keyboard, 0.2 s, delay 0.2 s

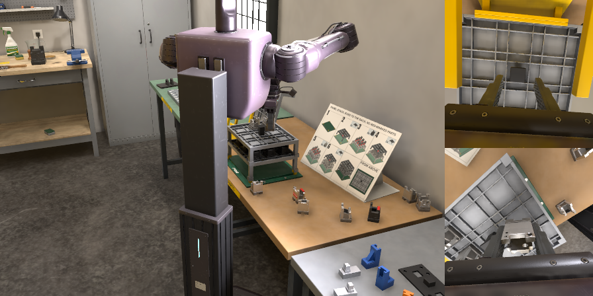R 195 666 1731, 0 100 -1, -21 -1 -98, 41. L 144 721 2188, 82 49 30, -34 0 94, 50. Base. Camera 906, -1 41 91, 100 2 0

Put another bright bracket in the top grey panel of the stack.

R> a33 r5 w33 q8 x18
